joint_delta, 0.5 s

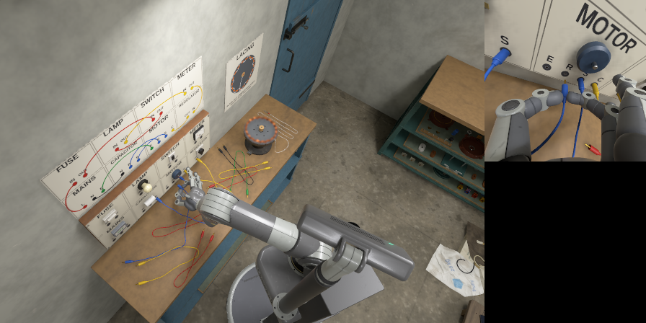R joints -54 61 -18 116 38 -65 95, 638 340 939, 86 29 -41, 46 -79 40, 5, tips 0 -16 159, 30 95 176, 0 12 161, -30 95 177. Torso joints 886. Base. Camera -116 444 2381, 46 -26 -85, -39 -92 7

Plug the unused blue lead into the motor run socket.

R501500500497499503498495t500508495i500499500m500487492r500499500 B500500500
